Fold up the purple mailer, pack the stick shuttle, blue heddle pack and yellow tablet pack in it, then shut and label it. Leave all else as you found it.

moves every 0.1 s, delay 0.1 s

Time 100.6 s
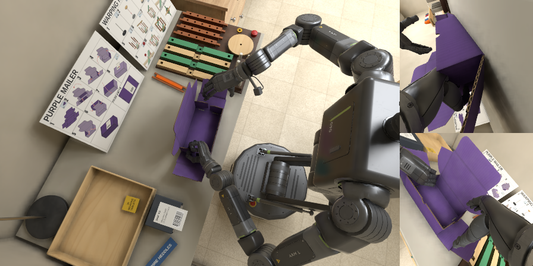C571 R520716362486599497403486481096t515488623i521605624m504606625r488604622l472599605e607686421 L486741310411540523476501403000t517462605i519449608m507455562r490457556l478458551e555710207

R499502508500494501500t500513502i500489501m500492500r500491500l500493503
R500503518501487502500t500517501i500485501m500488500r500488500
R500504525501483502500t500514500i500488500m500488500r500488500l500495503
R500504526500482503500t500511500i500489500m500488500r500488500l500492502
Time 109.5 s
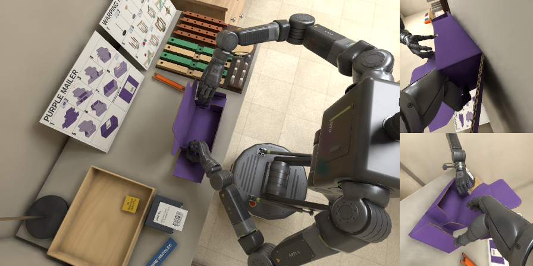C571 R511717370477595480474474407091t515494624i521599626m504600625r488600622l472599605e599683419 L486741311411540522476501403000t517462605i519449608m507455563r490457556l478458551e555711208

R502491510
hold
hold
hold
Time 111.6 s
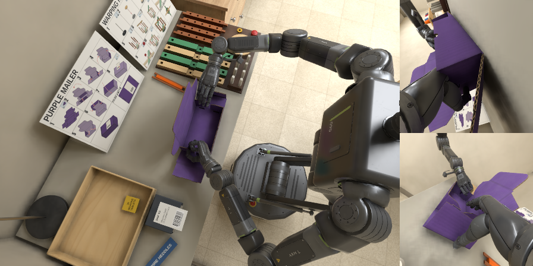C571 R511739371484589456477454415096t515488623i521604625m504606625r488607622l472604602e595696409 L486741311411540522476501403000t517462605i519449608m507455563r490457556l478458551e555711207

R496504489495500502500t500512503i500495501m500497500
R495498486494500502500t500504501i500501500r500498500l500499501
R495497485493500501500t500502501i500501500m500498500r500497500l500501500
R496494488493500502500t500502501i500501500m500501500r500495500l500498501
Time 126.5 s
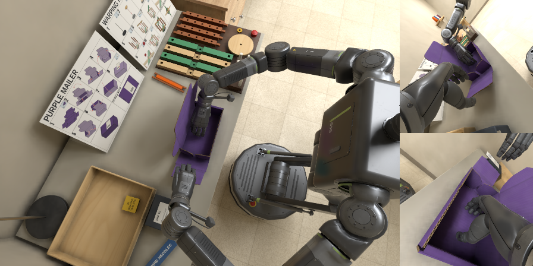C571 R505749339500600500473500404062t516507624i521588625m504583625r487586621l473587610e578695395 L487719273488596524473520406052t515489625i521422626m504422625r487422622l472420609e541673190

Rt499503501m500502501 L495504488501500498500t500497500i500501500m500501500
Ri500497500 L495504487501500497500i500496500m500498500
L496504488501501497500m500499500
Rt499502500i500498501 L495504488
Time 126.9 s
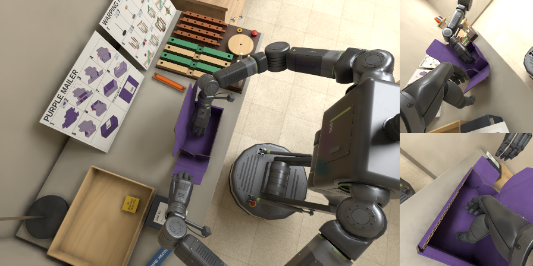C571 R505748339500600500473500404062t516507624i521587625m504582625r487586621l473587610e578694395 L486720267491596526474523406045t515484624i521424625m504423625r487422622l472420609e542673189

L495505489500500498500
L497514493500500498500
Ri500498500 L499524500
L500530503
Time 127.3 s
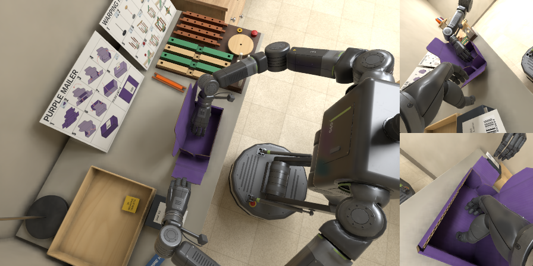C571 R505748339500600500473500404062t516508624i521587626m504583625r487586621l473587610e578695395 L485725263494596527474524407046t515484624i521423625m504423625r487422622l472420609e542676190

L500529504e499509505
L501515509500500502500e500504502
L503500514501499504500t500505500i500498500m500498500r500498500l500498500e501499498
L505488521t500505500
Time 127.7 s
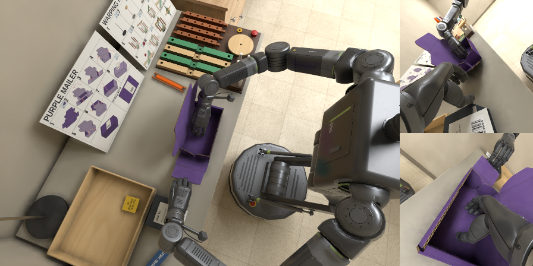C571 R505748339500600500473500404062t516508624i521587625m504583625r487586621l473587610e578695395 L485733265491596527473524407044t515483624i521423625m504425625r487422622l472420609e543678190

L507481528t500502500m500495501
L508483536501500501500t500502500i500494500m500492501r500498500l500498500
L507489540503499502500i500494500m500491501
L507494540503499503500t500501500i500495501m499492502
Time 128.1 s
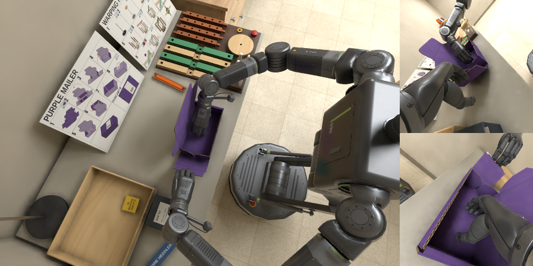C571 R505748339499600500473500404062t516507624i521587625m504582625r487586621l473587610e578695395 L488726277489595530474526407050t515486624i521421625m504422624r487420622l472418609e541677192

L507496538502499504500i500499500
L506499535501499505500i500501500
L505500532500499505500i500502500e492500511
L504503527499499505500m500501500
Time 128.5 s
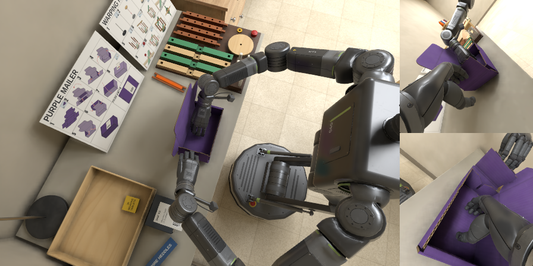C571 R505748339500600500473500404062t516507624i521587625m504583625r487586621l473587610e578694395 L491725292482593532473527408055t515487624i521419625m503416626r487419622l472417609e538679197

L503505524499499505500
L504510523499499505500m501502499
L503512522499499505500m501502499
L502513518498499503500m500502499
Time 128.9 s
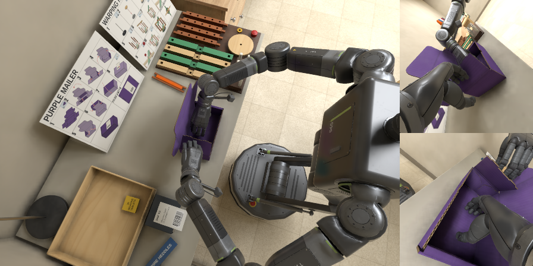C571 R505748339500600500473500404062t516507624i521587625m504583625r487586621l473587610e578694395 L492727302475592531473524407052t515487624i521422625m504418626r487419622l472417609e535681201

L501514515497499502500i500496500m500502500
L500515513496500502500i500495500
L500517511494500502500t500498500i501500500m500502500r500502500l500502500
L500520511490500502500t500497500i500502500m500501500r500503500l500503500
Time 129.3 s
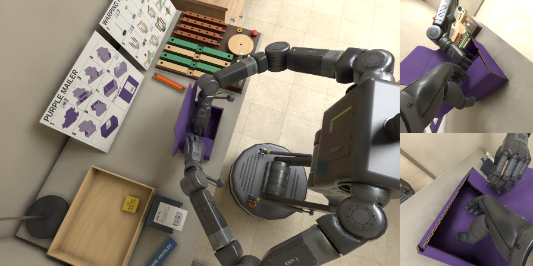C571 R505748339500600500473500404062t516507624i521587625m504583625r487586621l473587610e578694395 L493733307472592526473519406052t515487624i521420625m504420625r487419622l472417609e533682206

L500523512486500503500t501489499i500507500m500502500r500506500l500506500e487496522
L499521508490500503500t501487499i500507500m500503500e491498517
L497518501t500496500i500503500m500501500e498503506
L498516498t500494500i500504500m500503500r500504500l500504500
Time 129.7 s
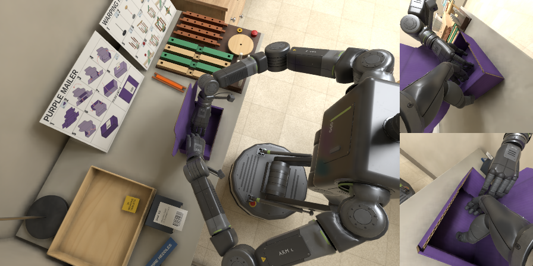C571 R505748339500600500473500404062t516508624i521588625m504583625r487586621l473587610e578694395 L492742310468594513472504404041t515479624i521425625m504423625r487425622l472423609e530682213

L498514498t500493499i500505500m500504500r500505500l500505500
L497509497t500493499i500506500
L497506497t501492498i500507499m500504499r500504500l500504500
L496504497t501491498i500507499m500504499r500503500l500503500
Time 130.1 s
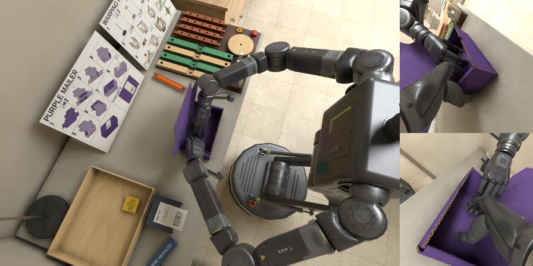C571 R505748339500600500473500404062t516508624i521587625m504583625r487586621l473587610e578695395 L492746309468594513472504404032t515475624i521429625m504426625r487430622l472428609e530684213

L496502497t501492498i500507498m500504499r500503500l501503500
L497501497t501492499i500507499m500503500r500502500
L497501497t500492499i500509498m500503500r500502500l500502500
L497501496t500492499i500511498m500504500r500503499
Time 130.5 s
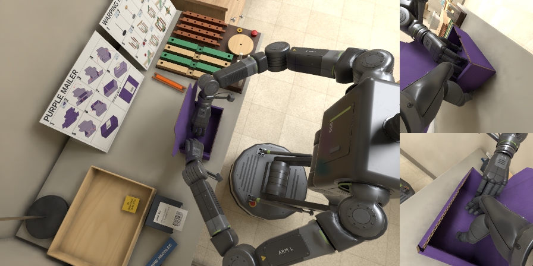C571 R505748339500600500473500404062t516508624i521588625m504583625r487586621l473587610e578695395 L491747308468594513472504404025t516469623i521430625m504430624r487433622l473431609e531684212

Lt500490497i499513497m500505499l500502500
L497502497t501489497i499515497m500506499r501504499l500503500
Lt501489496m500506498
Lt501488496i500515496
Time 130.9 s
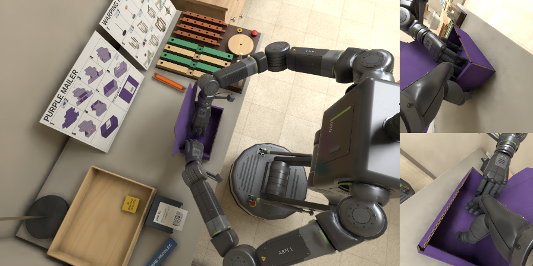C571 R505748340500600500473500404062t516508624i521588625m504583625r487586621l473587610e578695395 L491747307468594514472505404022t516468623i521431625m504431625r488434622l472434609e531684212

Lt501486496i500516496m500506498r500503499
Lt501486495
Lt501485495m500506498
Lt501484494i499517495m501507498r500503499
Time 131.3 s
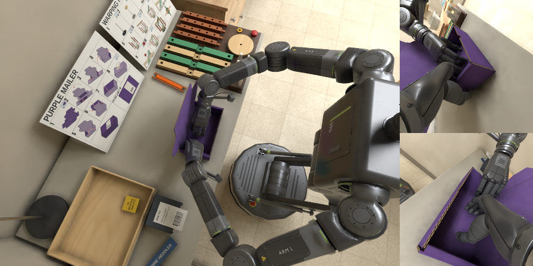C571 R505748340499600500473500404062t516508624i521588625m504583625r487586621l473587610e578695395 L491747307468594514472505404021t516468623i521431625m504432625r488434621l472435609e531684212

Lt501483494
Lt502481494i499518495m500507498r500503499l500501500
Lt502481493m500507498l500502500
Lt502480493i499517495m500507498r500503500
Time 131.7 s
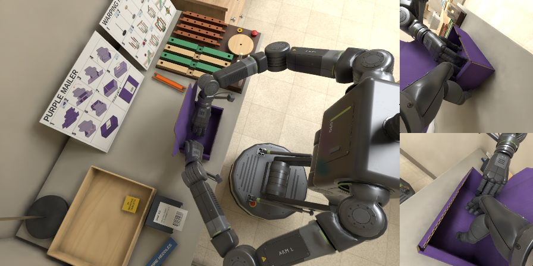C571 R505748339500600500473500404062t516508624i521588625m504583625r487586621l473587610e578695395 L491747307468594513472504404013t516464622i521436625m504436624r487436621l472435609e531684211

Lt502480492i499516495m500507498l500503500
Lt502479492m500505499
Lt503480491i500514495m500505499r500502500l501503500
Lt503478490i500515494
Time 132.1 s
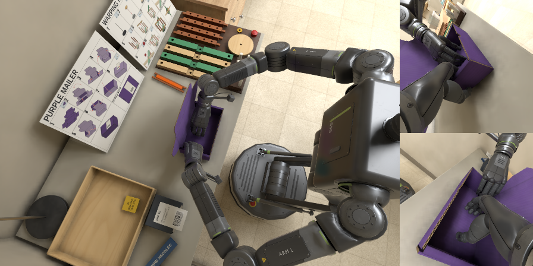C571 R505748339500600500473500404062t516507624i521587625m504582625r487586621l473587610e578695395 L491747306468594513472504404004t515460622i520441624m504440623r487439621l472439609e531684211

Lt503477489i500517494m500507498r500503499l500503500
L499500503500500501500t503476489i500516494l500502499
L499500503501499507500t502481492i499513495m500505498r500502500
L499501502504499514500t501485494i499510496m501503498r501500500l500502500
L499502502505499517500t500488496i499508497m501503499l500500501
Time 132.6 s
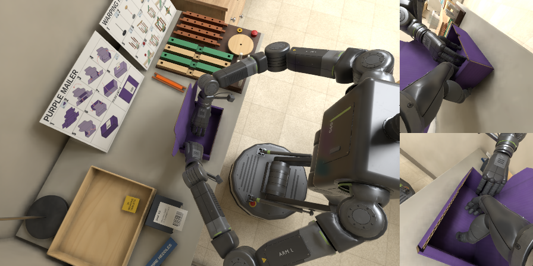C571 R505748339500600500473500404062t516507624i521587625m504582625r487586621l473587610e578695395 L491747306462591514473503404004t516461622i521443624m504441624r487440621l472441609e532684209

L498502503505499518500t500490497i500507498m500502499
L497502504506500519500t500491497i499506498l501502499
L496502504506500518500t500492497i499505498m500501499r499499500
L497506504504500512500t499493498i499504499m500501500
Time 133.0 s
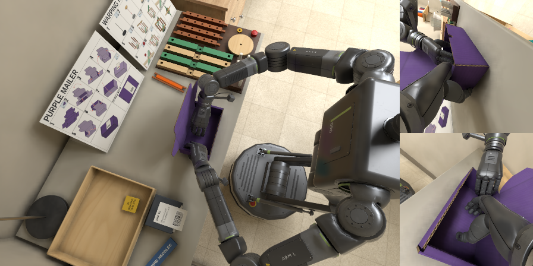C571 R505748339499600500473500404062t516507624i521587625m504583625r487586621l473587610e578695395 L490747307440577520472503404006t517463623i521443624m504442623r488440620l473441609e538690205

L498512503l499500500
L498514502i500503499m500500501l500499500
Lt500489496l500500501
hold
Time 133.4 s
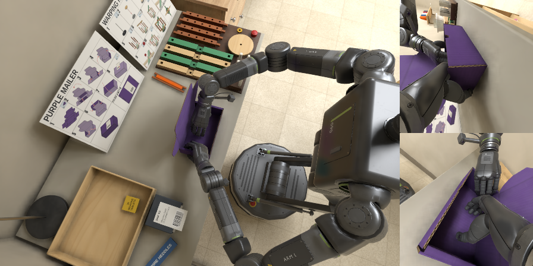C571 R505748339499600500473500404062t515507624i521587625m504583625r487586621l473587610e578695395 L490747307436574522473504404007t516465624i520445624m504442624r487439621l473441609e539691205

Lt500492498i500501500l500501500
Lt500497499l500500499
Lt500501500i500499500l500499499
Lt500501500m500499500r500498500l500498500
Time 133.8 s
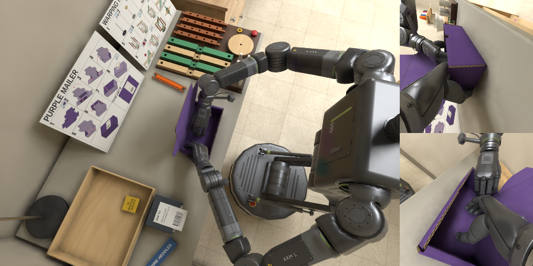C571 R505748339499600500473500404062t515507624i521587625m504583625r487586621l473587610e578695395 L490748307436574522473504404009t515467624i521444624m504442624r487439621l473442609e538691205

Lt500501500i500498500m500497500r500497500l500497500
L498511499t500501500i500497500m500496500r500497500l500497500
Lt501503500i500495500m500495500r500496500l500495500
Lm500497500r500498500
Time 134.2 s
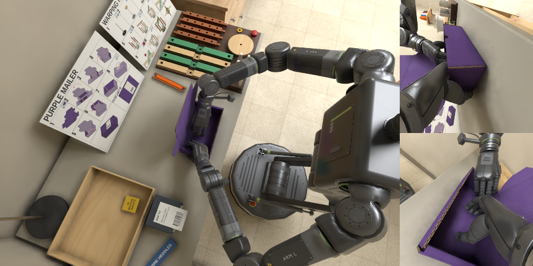C571 R505748339499600500473500404062t515508624i521587625m504583625r487586621l473587610e578695395 L490748308436574522472504404015t515470624i521441624m504438624r487435621l473437609e538692205

hold
Lt500501500i500498501m500499501l500496500
L498508498t499502500i500496501m500497501r500498501l499495500
L500490496t499504500i500494501m500495501r500496501l499494500
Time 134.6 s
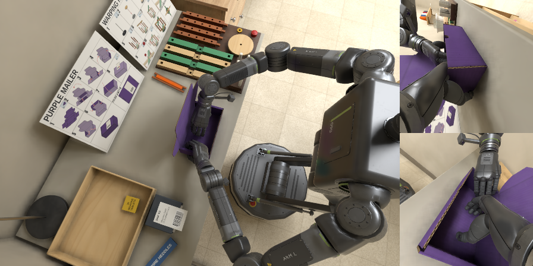C571 R505748339499600500473500404062t515508624i521587625m504583625r487586621l473587610e578695395 L490748308436574522472504404021t516472624i521437625m504435625r487434621l473432609e538692205

L503468495i500494500
L504457497502497501500i500496500l500498500
L505463499501495496500m500499500
L504470500501494493500
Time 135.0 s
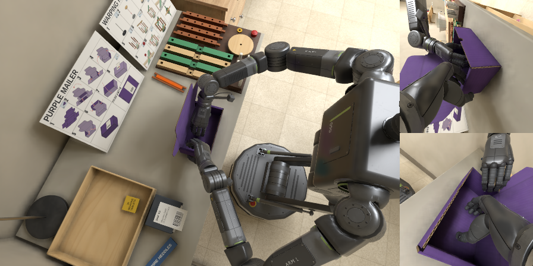C571 R505748339499600500473500404062t516507624i521587625m504583625r487586621l473587610e578695395 L492734306437575519476505403029t515475624i521431625m504431625r487431622l472428609e539688201

L503472502501493493500
L500474510506491495500
L498477520511490497500
L497479524513490498500
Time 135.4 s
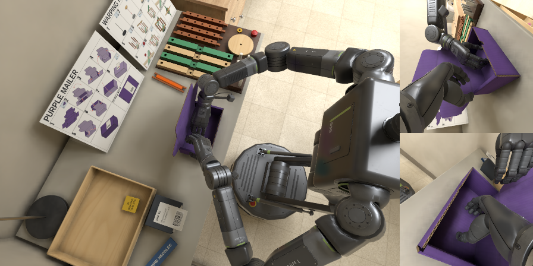C571 R505748339500600500473500404062t516507624i521587625m504583625r487586621l473587610e578695395 L493722310440578519489515402029t515475624i521431625m504431625r487431622l472428609e538689203

L496479523514489498500
L495479521514489498500
L496478520514489498500
L496477519514489499500
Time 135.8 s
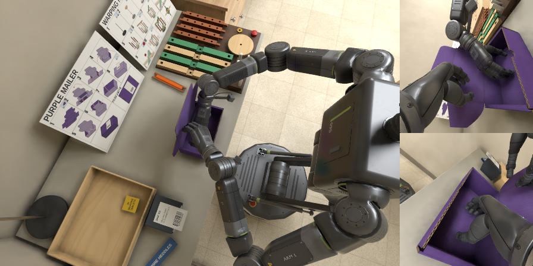C571 R505748339500600500473500404062t516507624i521587625m504583625r487586621l473587610e578695395 L491713319439575525506536407029t515475624i521431625m504431625r487431622l472428609e540698210

L496478517514489499500
L496479515514489498500
L496478514514489498500
L497477512514488498500
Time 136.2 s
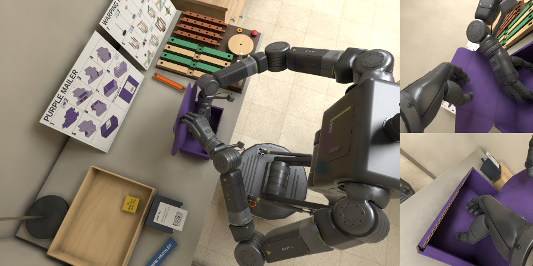C571 R505748339500600500473500404062t516507624i521587625m504583625r487586621l473587610e578695395 L490703325437571530522554419029t515475624i521431625m504431625r487431622l473429609e544708220

L497478510514488498500
L497478508514489499500
L497479507514489499500r500499500e513516526
L498480505514489498500
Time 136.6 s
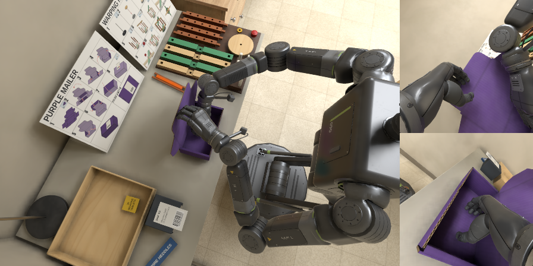C571 R505748340500600500473500404062t516508624i521587625m504583625r487586621l473587610e578694395 L489693329433566534536569437029t515475624i521431625m504431625r487431621l473428609e549716232

L498480503514489498500
L498480501513489498500
L499481500513488498500e513510526
L500482499514488498500e508505520
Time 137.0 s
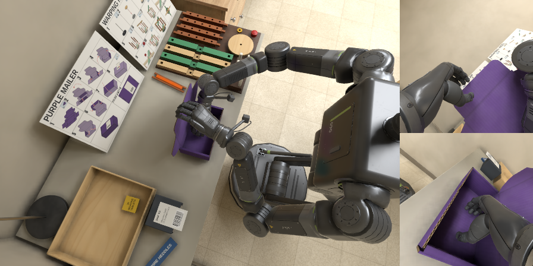C571 R505748340500600500473500404062t516508624i521588625m504583625r487586621l473587610e578694395 L488684329429561536547578459029t515475624i521431625m504431625r487430621l473428609e556721243

L500484498514489498500e505503515
L500490498509493499500e503501509
L499496500e501501504
hold
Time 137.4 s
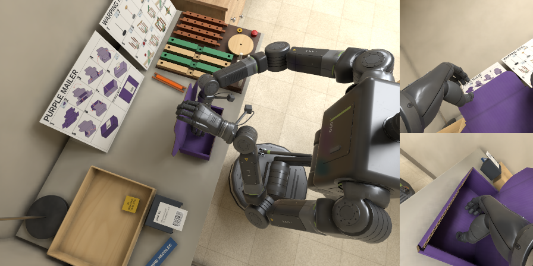C571 R505748340499600500473500404062t516508624i521588625m504583625r487586621l473587610e578694395 L489679329427557536552582475029t515475624i521431625m504431625r487430621l473428609e557722248

hold
L495509501e497498492
L492517503e494497486
L490519503e493496484
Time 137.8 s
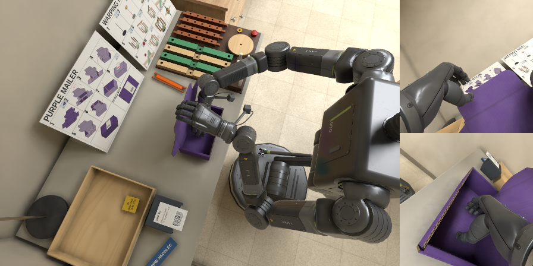C571 R505748340499600500473500404062t516508624i521588625m504583625r487586621l473587610e578694395 L487683329426557536552582475029t515475624i521431625m504431625r487430621l473428609e556721245

L490519503e493495486
L491519503e497498491
L494518502t500499501i500501501m500503500r500503500l500503500
L509513498500500502500t500496501i500503501m500505500r500505500l500505500
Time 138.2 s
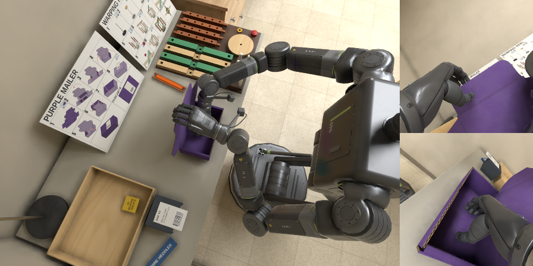C571 R505748340500600500473500404062t516508624i521588625m504583625r487586621l473587610e578695395 L484691330426557536552582475029t515475624i521431625m504431625r487431621l472429609e555721241

L524507493501500504500t500496500i500504500m500505500r500505500l500505500
L526505492503500507500t500494500i500502500m500505500r500505500l500505500
L517507494505500509500t500494500m500505500r500505500l500505500
L503508499507500513500m500505500r500505500l500499500
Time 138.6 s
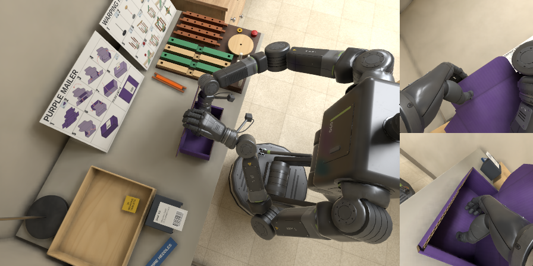C571 R505748340499600500473500404062t515508624i521588625m504583625r487586621l473587610e578695395 L493693327421548538543588479018t515469625i521433626m504438626r487437622l472434609e566726237

L493509502508500515500t500495500m500505500r500505500l500499500e524509503
L488513504506500512500t500494500m500505500r500505500e511504502
L486516505505500509500t500499500m500505500r500503500e498499500
L482521505504500507500t500492497i500509498m500503498e493498500
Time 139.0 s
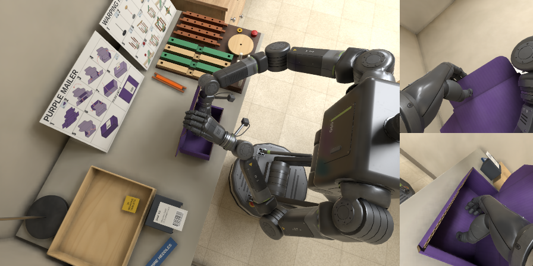C571 R505748340499600500473500404062t515508624i521588625m504583625r487586621l473587610e578694395 L490695328414529542526596487012t515464625i521430626m504443626r487441622l472430609e571728237

L481523506503500506500t502480491i500517495m500505496r501505498l501503500
L482523506502500503500t504468484i499522493m500507496r501505498
L484520505t503478489i499514495
L488516503499500497500t501498499i500500501m501504498r500501500l500499500
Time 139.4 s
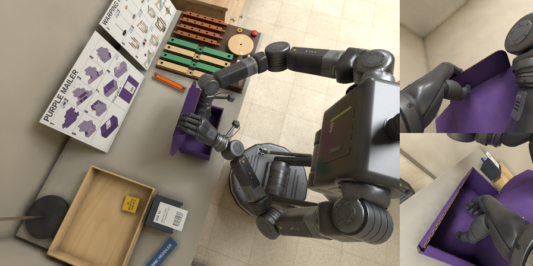C571 R505748340499600500473500404062t515508624i521588625m504583625r487586621l473587610e578695395 L484702330412522543519598490000t516452620i520439624m503441626r488441622l473433609e567727238

L493515502497500494500t500509503i501495501m501503499r500501500l499497500
L495518501497500493500t500511504i501495501m501503499r500501499l499496500
L494521501498500494500t499508503i500498500m500505498r500503499l499499500
L492525502498500494500t500504501i500499500m500507497r500504498l500499500
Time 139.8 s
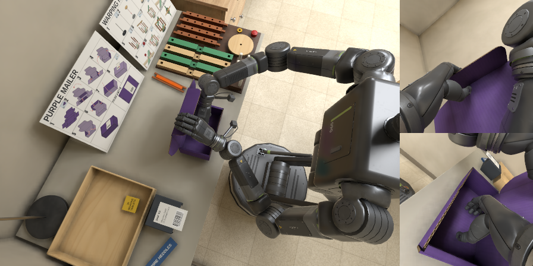C571 R505748340499600500473500404062t515508624i521588625m504583625r487586621l473587610e578695395 L483705330414528542525596487014t516460623i521431626m504433628r487434624l472429609e568727239

L490529502498500493500t500503500i500500499m500509496r501506498l500498500
L489533503t500511501i500497499m501504496r501500497l500493500
L489535503t499515501i500496499m501503495r502499496l500489500
L492533502t499513501m501508494l500492499
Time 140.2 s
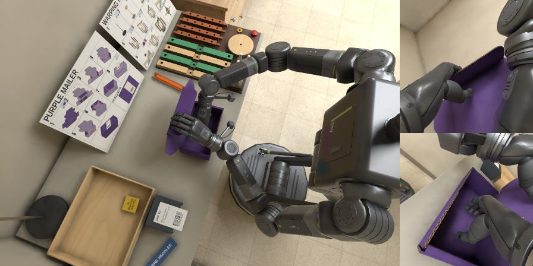C571 R505748340499600500473500404062t515508624i521588625m504583625r487586621l473587610e578695395 L479711331414531541527595486033t516464622i521416626m504417628r487418624l472420609e566727240

L495529501t499516502i500505499m501514494r502510496l501495499
L498525501t499504502i500505500m501511497r501501498l501500500
Lt501488497i500513500m500514497r500502499l500503501
Lt501484496i500506500m500509499r500502500l500503501
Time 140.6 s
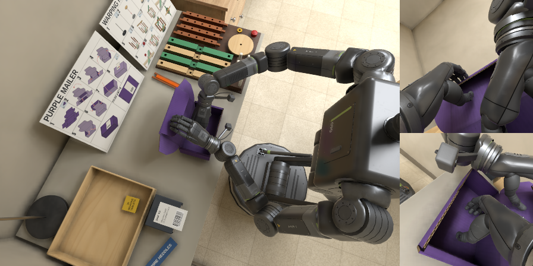C571 R505748340499600500473500404062t516508624i521588625m504583625r487586621l473587610e578695395 L478718331415533541529594485034t516466623i521418625m504417625r488417621l473417609e566727240

Lt500496499i500501500m500506499r500501501l500501500
Lt499507502i500498500m500504500l500499500
L503499498499500498500r500501500
L514490493499500497500r500501500
